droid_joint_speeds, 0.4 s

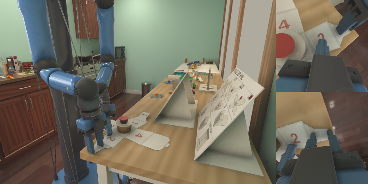R joints 7 0 89 3 -90 -7, 432 -250 15, 0 5 -100, 0 -100 -5, 36. L joints -55 0 77 -30 -33 40, 411 -152 20, 63 -42 -66, -55 -83 0, 0. Torso joints 837. Base. Camera 870 -608 376, -54 80 -27, 83 56 -2

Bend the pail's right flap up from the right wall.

[-0.02, -0.01, 0.15, 0.00, -0.14, 0.03, 0.62, 0.00, 0.00, 0.00, 0.00, 0.00, 0.00, 0.95, 0.000, 0.000, 0.000, 0.000]
